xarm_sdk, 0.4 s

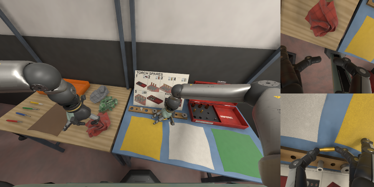R 507 -190 20, 10 1 -99, -18 98 -1, 40, tips 0 -30 145, 23 91 138, 0 28 147, -23 91 138. L 366 268 212, 0 1 -100, 10 -100 -1, 28, tips 0 24 129, 23 -102 129, 0 -22 130, -23 -103 129. Base. Head 0 45. Camera 136 0 669, 70 0 -71, 0 -100 0
right.set_servo_cartesian([507.3, -190.0, 20.0, -179.6, 5.8, -169.7])
right.set_gripper_position(272)
right.move_thumb(0.0, -30.2, 144.9)
right.move_index(23.0, 91.2, 138.0)
right.move_middle(0.0, 27.9, 146.9)
right.move_ring(-23.0, 91.2, 137.5)
left.set_servo_cartesian([365.6, 268.4, 212.5, -179.6, -0.1, 5.5])
left.set_gripper_position(190)
left.move_thumb(0.0, 23.8, 128.8)
left.move_index(23.0, -102.2, 129.4)
left.move_middle(0.0, -22.1, 130.3)
left.move_ring(-23.0, -102.6, 129.0)
base.move(0.0, 0.0, 0.0)
head.move(0.0, 45.0)

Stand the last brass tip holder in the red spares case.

right.set_servo_cartesian([503.5, -196.0, 19.3, -180.1, 5.8, -162.7])
right.set_gripper_position(171)
right.move_thumb(0.0, -27.4, 144.3)
right.move_index(23.0, 91.1, 138.1)
right.move_middle(0.0, 22.7, 145.8)
right.move_ring(-23.0, 91.9, 137.4)
left.move_thumb(0.0, 24.1, 129.2)
left.move_index(23.0, -102.1, 129.6)
left.move_middle(0.0, -22.1, 130.2)
left.move_ring(-23.0, -102.7, 129.0)
